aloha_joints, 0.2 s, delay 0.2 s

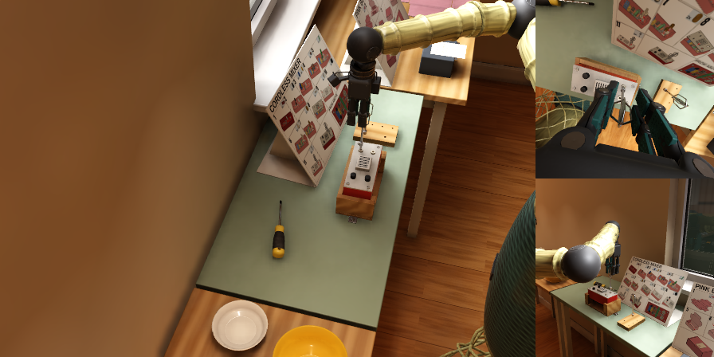R joints 108 67 83 116 -79 -95 40, 632 -349 238, -1 0 -100, 16 -99 -1, 31. Torso joints 626. Base. Camera 286 888 1393, 31 -60 -74, -91 -42 -4
[1.882, 1.174, 1.444, 2.032, -1.385, -1.663, 0.703, 0.28, 0.626, 0.000, 0.000, 0.000]

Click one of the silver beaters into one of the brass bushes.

[1.874, 1.178, 1.432, 2.038, -1.395, -1.648, 0.703, 0.17, 0.626, 0.000, 0.000, 0.000]
